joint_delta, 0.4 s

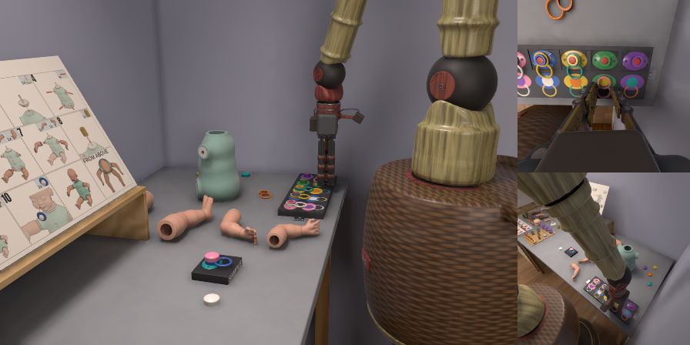R joints 58 0 43 115 0 22 -45, 234 -320 40, 0 0 -100, -23 -97 0, 31. Torso joints 245. Base. Camera 460 936 437, -3 -96 -29, -100 4 -1

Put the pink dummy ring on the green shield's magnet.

R500493494503500510500494 B500500500
